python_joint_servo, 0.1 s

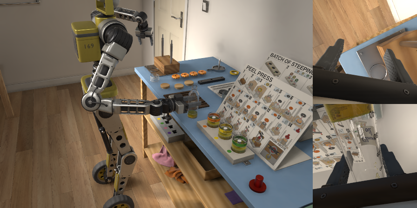R joints -37 10 27 116 -60 20 -98, 366 -378 94, 100 1 -3, -1 100 0, 51. L joints 94 78 -99 128 -117 90 -77, 384 367 170, 26 32 -91, 78 -62 0, 72. Torso joints 471. Base. Camera -234 -1356 716, 33 81 -49, 93 -37 0
right.servo_j([-0.642, 0.171, 0.466, 2.033, -1.049, 0.344, -1.706])
right.gripper.move(0.051)
left.servo_j([1.634, 1.355, -1.734, 2.236, -2.035, 1.576, -1.340])
left.gripper.move(0.072)
torso.move(0.471)
base.move(0.000, 0.000, 0.000)

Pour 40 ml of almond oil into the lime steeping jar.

right.servo_j([-0.634, 0.153, 0.470, 2.018, -1.047, 0.364, -1.726])
right.gripper.move(0.040)
